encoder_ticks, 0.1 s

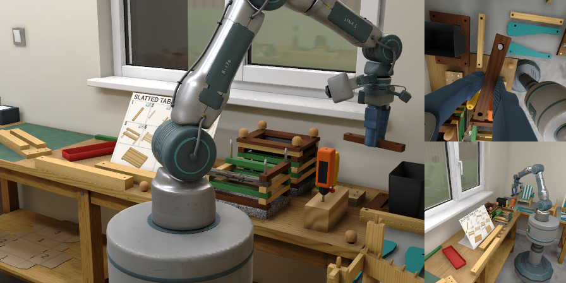R joints 56 22 97 1 62 -116, 334 -440 262, 0 2 -100, -87 50 1, 22. Torso joints 133. Base. Camera -1130 -325 647, 94 21 -27, 22 -98 0
2681,2300,3152,2056,2750,729,22,133,0,0,2048

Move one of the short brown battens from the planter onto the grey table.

2699,2350,3175,2051,2668,676,12,133,0,0,2048
